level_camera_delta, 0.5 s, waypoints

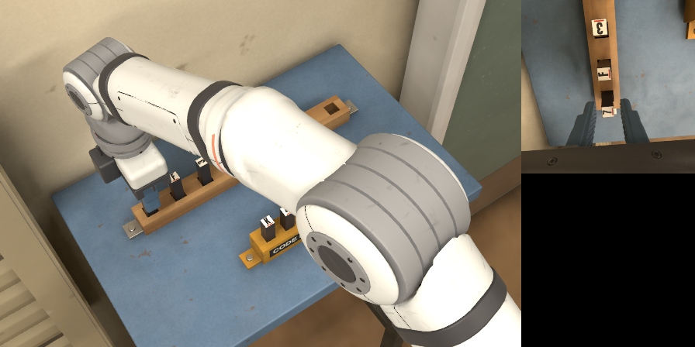R -184 782 484, 1 100 -1, 55 -1 -84, 28. Camera 854, -3 84 55, 100 4 0

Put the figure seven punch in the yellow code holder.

R500512500501500501500
